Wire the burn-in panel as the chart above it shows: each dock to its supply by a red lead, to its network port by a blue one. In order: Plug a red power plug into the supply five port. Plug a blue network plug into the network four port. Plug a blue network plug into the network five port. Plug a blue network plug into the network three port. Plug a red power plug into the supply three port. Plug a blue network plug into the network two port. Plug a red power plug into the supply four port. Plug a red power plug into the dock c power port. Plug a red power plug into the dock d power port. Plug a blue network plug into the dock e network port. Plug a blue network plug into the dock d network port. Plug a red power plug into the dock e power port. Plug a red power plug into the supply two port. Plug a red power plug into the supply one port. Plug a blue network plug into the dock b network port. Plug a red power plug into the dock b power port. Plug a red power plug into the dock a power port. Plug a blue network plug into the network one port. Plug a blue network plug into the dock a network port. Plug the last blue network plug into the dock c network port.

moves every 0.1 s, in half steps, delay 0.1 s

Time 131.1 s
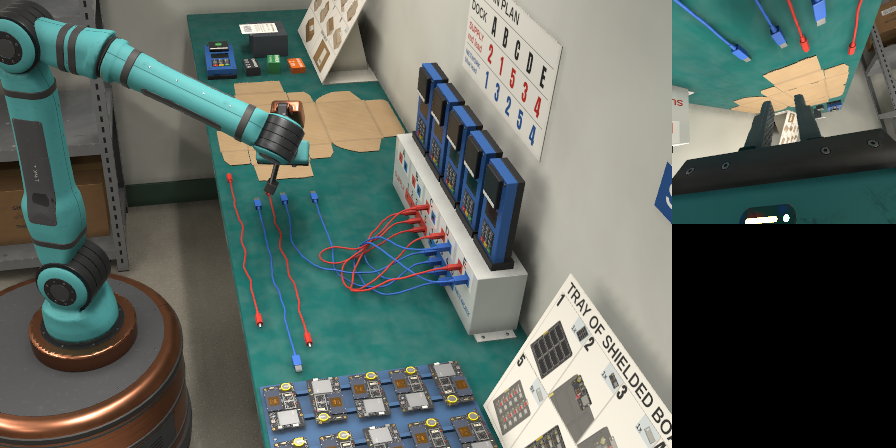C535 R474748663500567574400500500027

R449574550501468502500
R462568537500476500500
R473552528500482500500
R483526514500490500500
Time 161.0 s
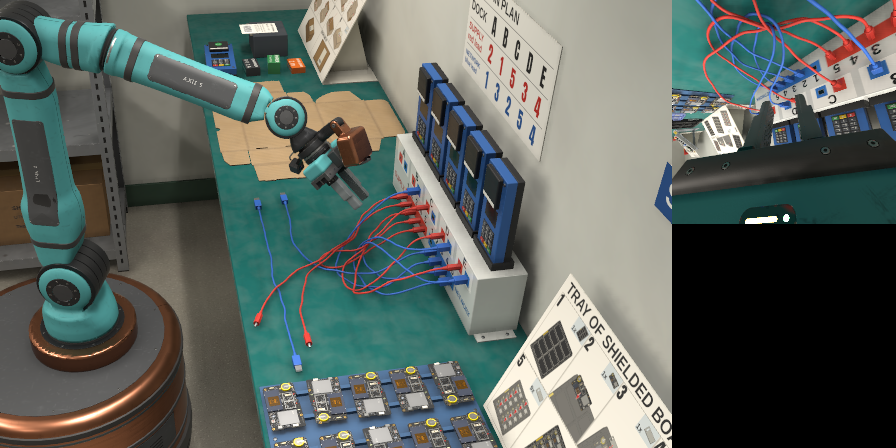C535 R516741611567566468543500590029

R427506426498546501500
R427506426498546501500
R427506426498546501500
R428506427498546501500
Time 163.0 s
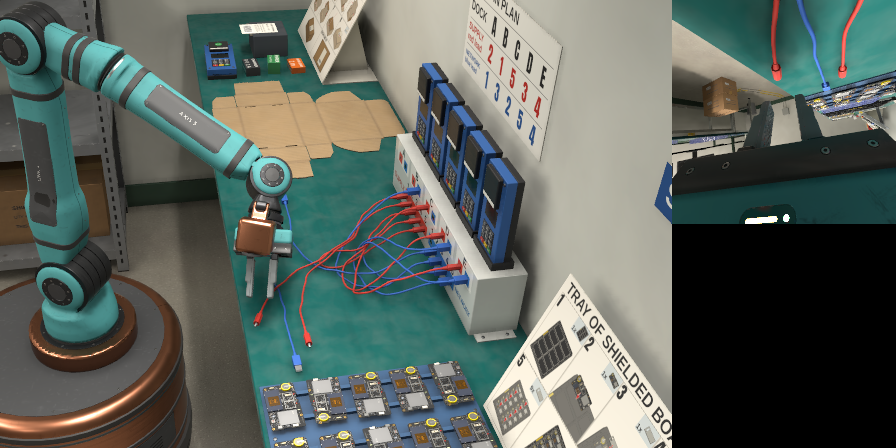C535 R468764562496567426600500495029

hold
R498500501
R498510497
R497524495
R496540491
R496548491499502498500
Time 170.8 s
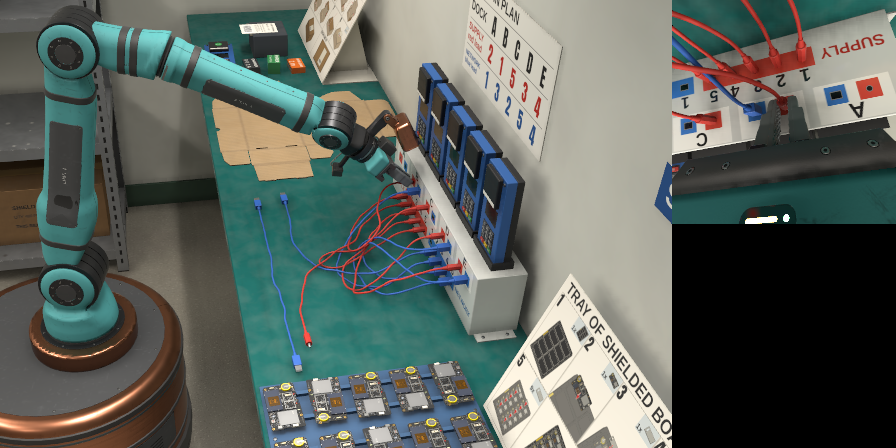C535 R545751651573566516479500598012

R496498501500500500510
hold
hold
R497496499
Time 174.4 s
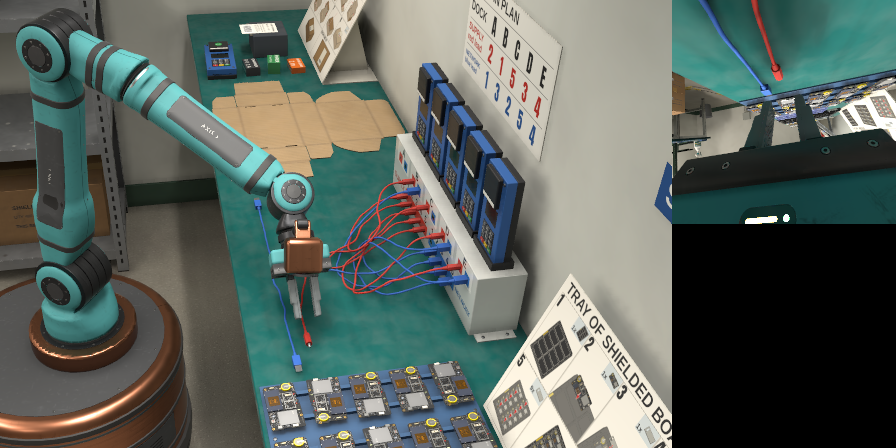C535 R492764548517567427597500523027

R497510499
R498524497500502500500
R497540492500504500500
R499546491500504500500
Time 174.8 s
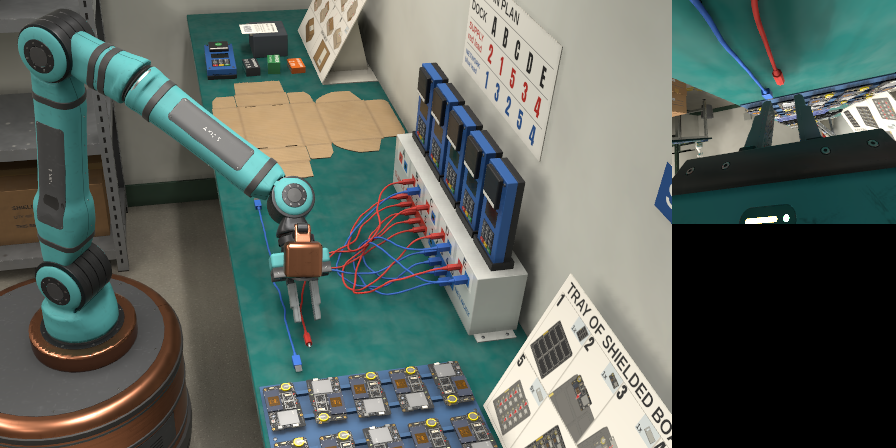C535 R492767548517567427597500523027

R498544494
R498536497
R497520499
hold
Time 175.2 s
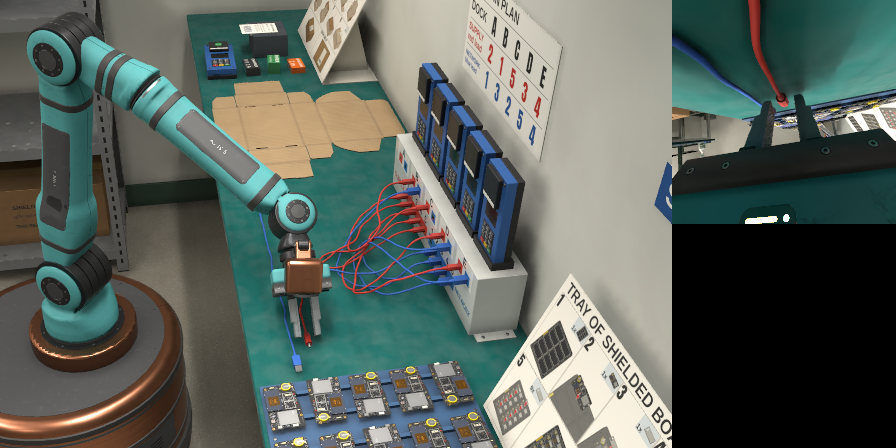C535 R492775546516567427598500521027

R498498501
hold
R498496501500500500473
hold
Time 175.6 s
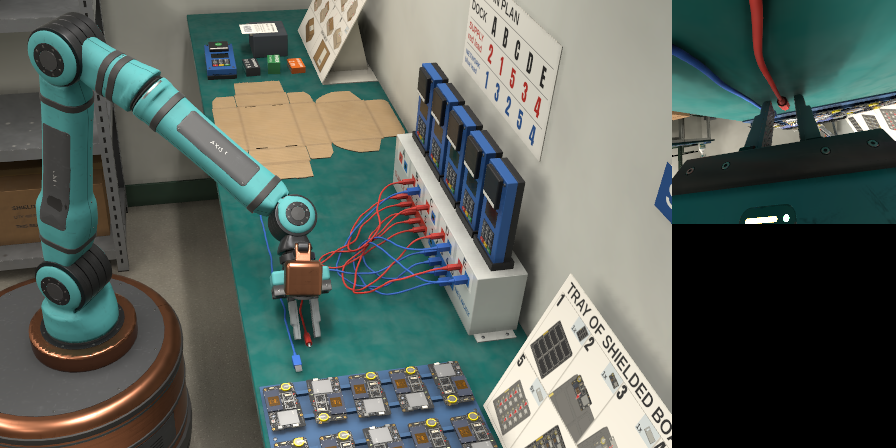C535 R492775546516567427598500521026

hold
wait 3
R498480504500498500500
R498460511500494500500
R501430528499484498500
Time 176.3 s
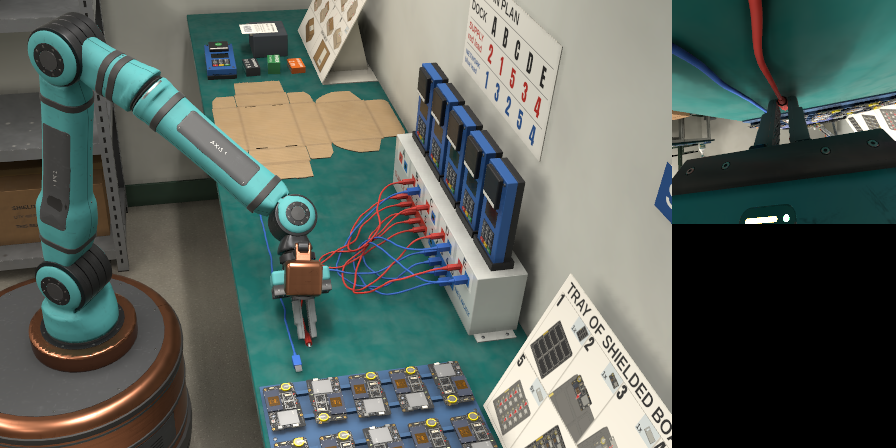C535 R492775546516567427598500521012

R506410546499476498500
R514398565500468500500
R520396578502464499500
R525402589502460499500
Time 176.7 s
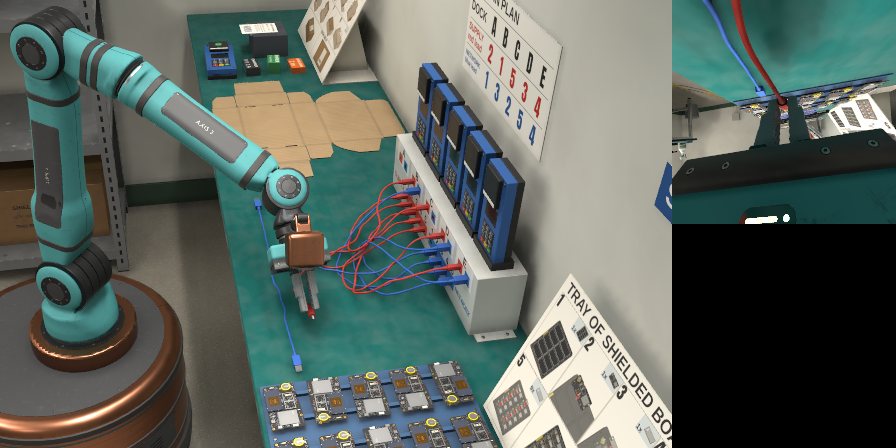C535 R493761553525566430594500534012

R528410597502458499500
R531428609500456500500
R536448620500456500500
R537472629502456499500
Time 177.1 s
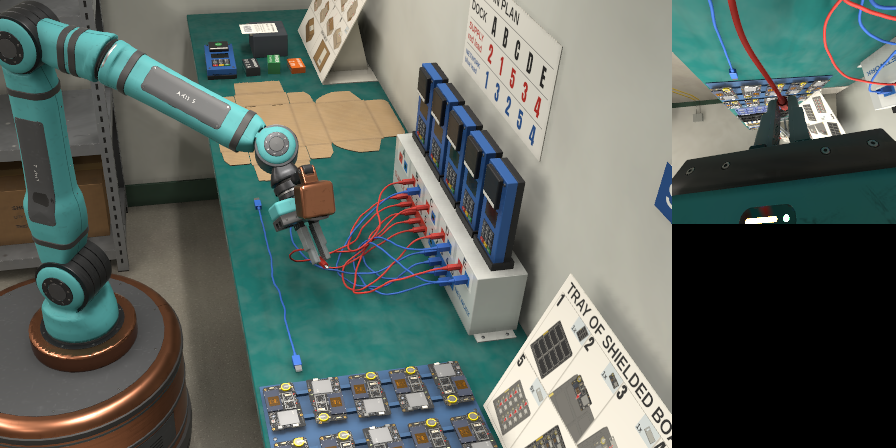C535 R498744571542567439582500557012

R537488633502456499500
R537498633502458499500
R537500633502458499500
R537500633502458499500
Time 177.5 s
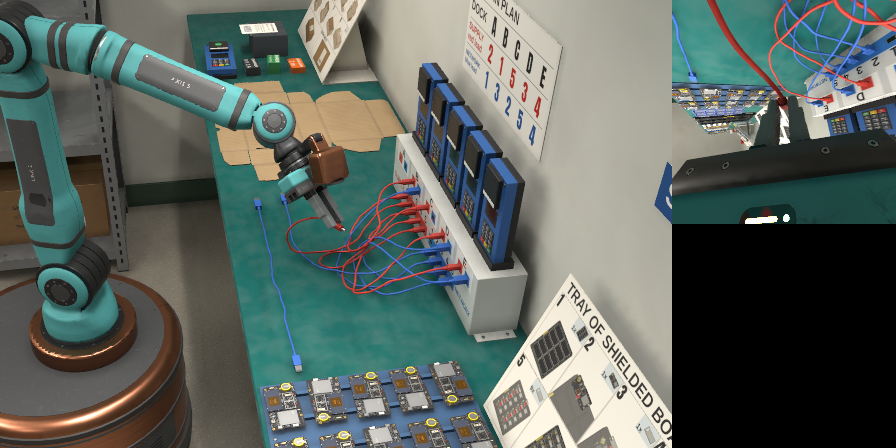C535 R505741594557567452564501577012

R536500634502458499500
R537500636502458499500
R537500636502458499500
R539500635503458501500
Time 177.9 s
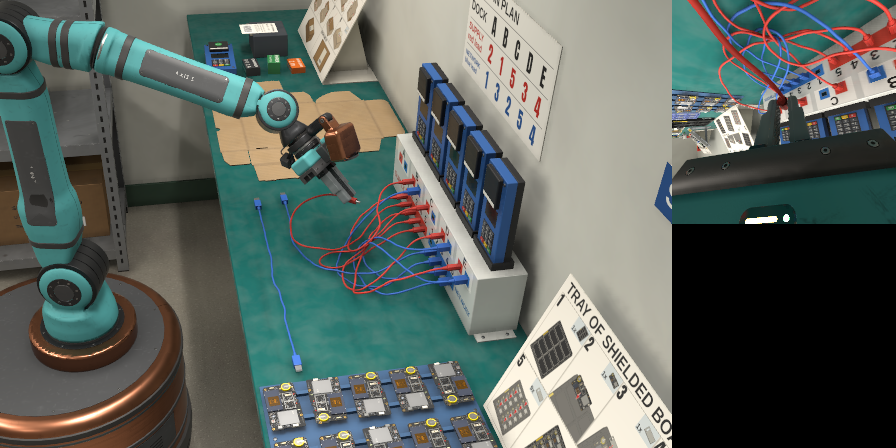C535 R512741619567567468542501591012

R537500633503458501500
R537500633503458501500
R537502636502458499500
R536508634502460499500
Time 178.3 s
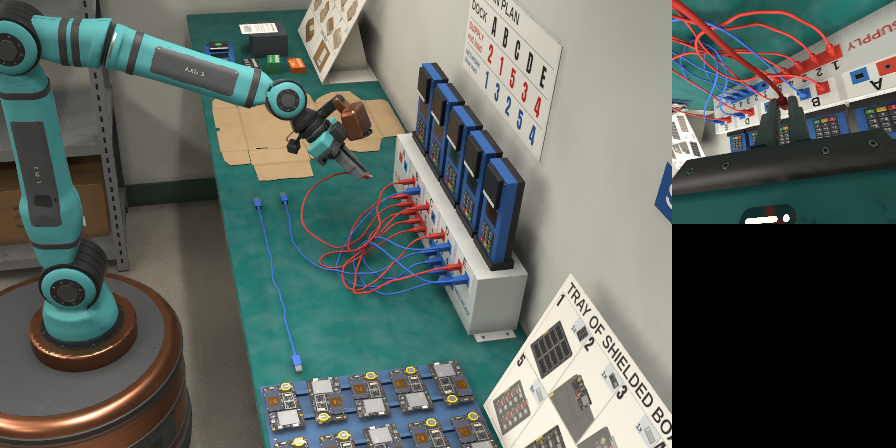C535 R520741643573567486518501598012

R536518632502460499500
R539532621503462501500
R540542605503466501500
R537546571502472499500
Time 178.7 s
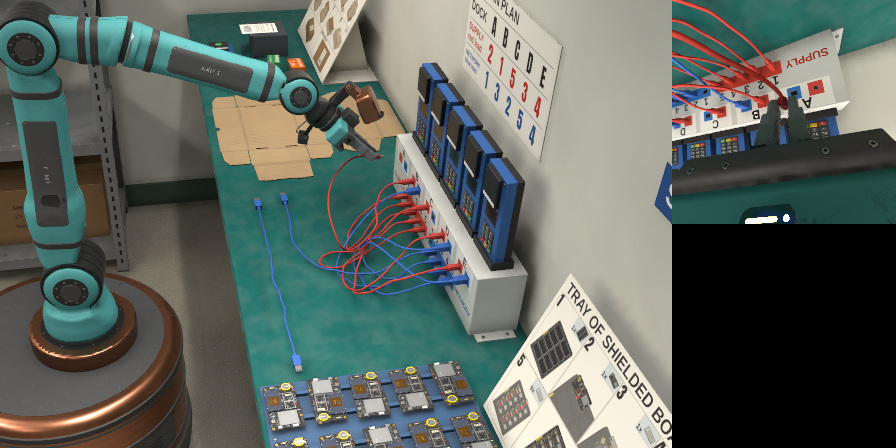C535 R527744667574567505493501600012

R532538538502480499500
R519524514
R508510504500496500500
R500502500500498500500
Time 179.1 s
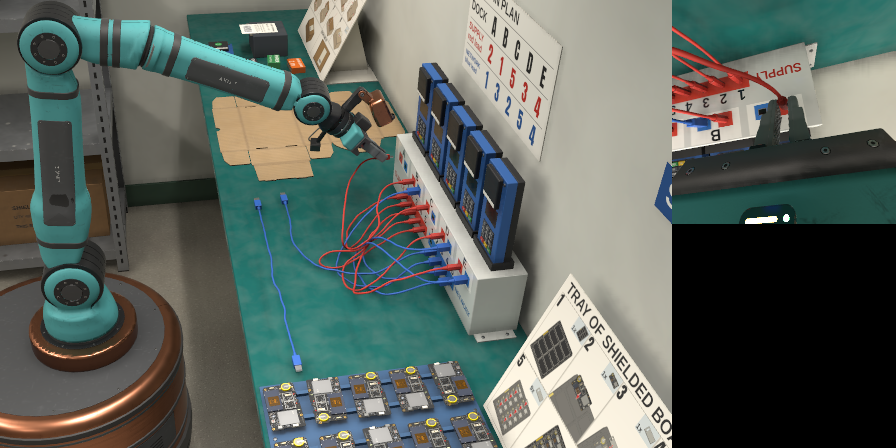C535 R533751676573567516479500598012

hold
R499498498
hold
hold
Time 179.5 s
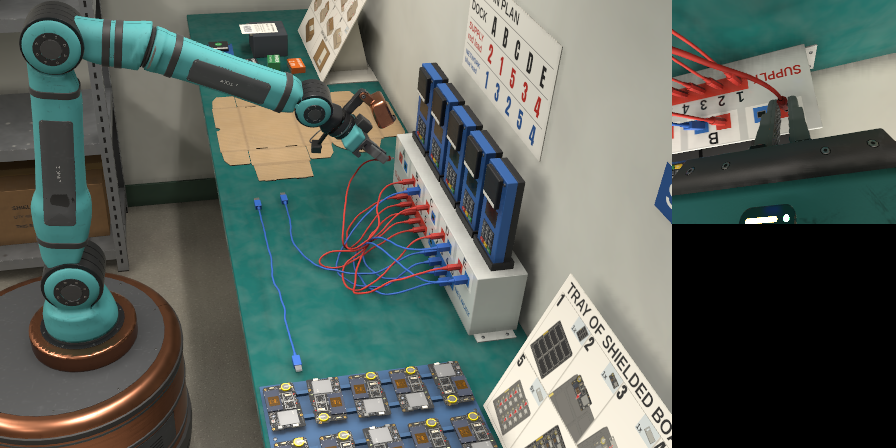C535 R533751676573567516478500598012

hold
hold
R499498498
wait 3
R503496501
R510496501
R517496503
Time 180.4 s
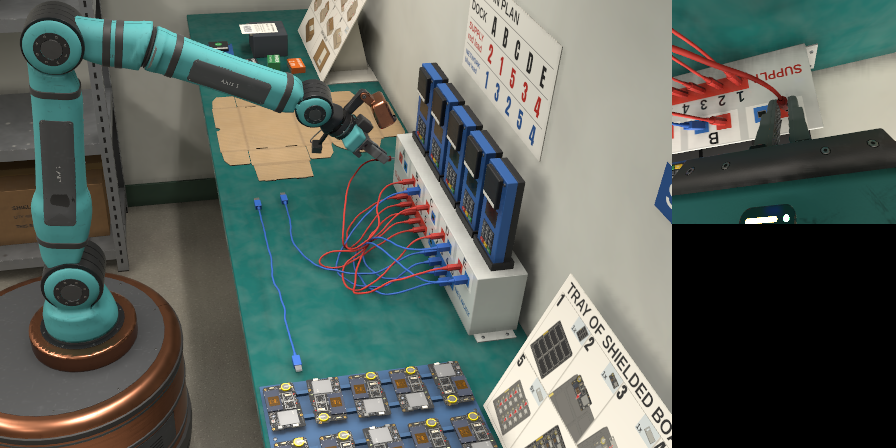C535 R534751676573567516478500598012

R519496504
R519498504
R519498504
R519498504
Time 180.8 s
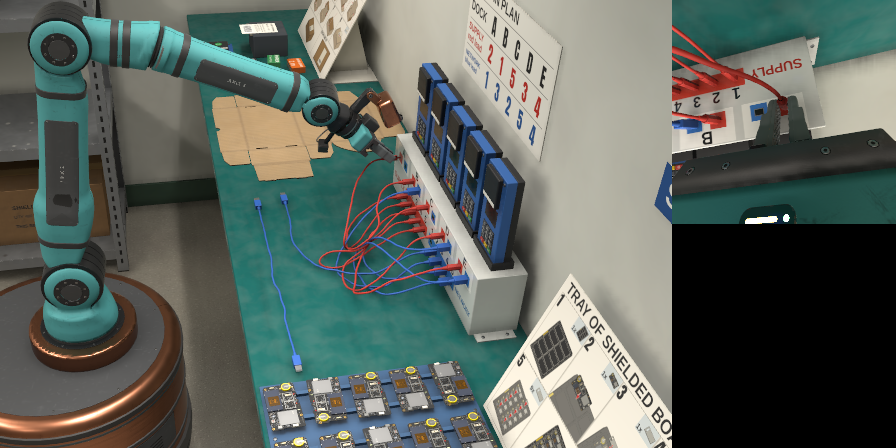C535 R537751677572567516478500598012

R519496504
R517496503
hold
R508498502
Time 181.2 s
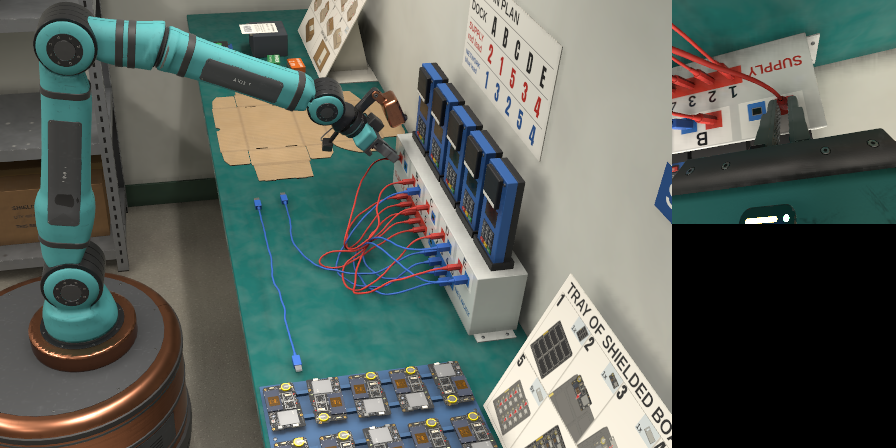C535 R539751677572568516478500598012

hold
hold
R504496502
R500496500
R497496499
R494496499
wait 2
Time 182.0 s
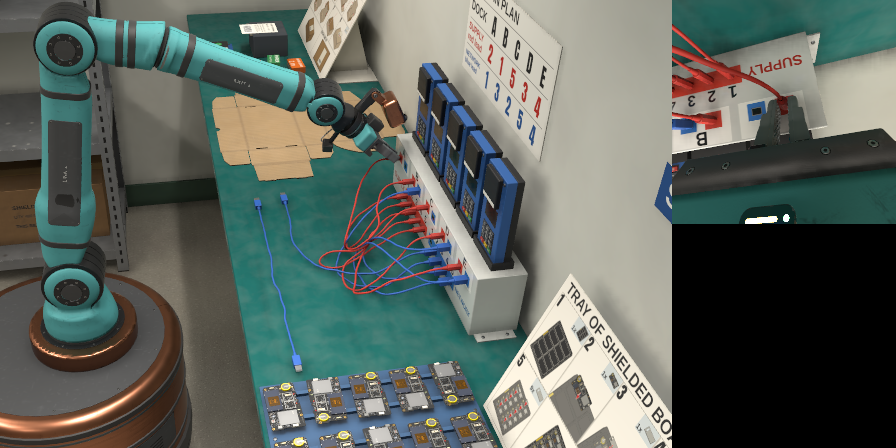C535 R539751677572567516478500598012

R496496501500500500510
hold
hold
R497498499
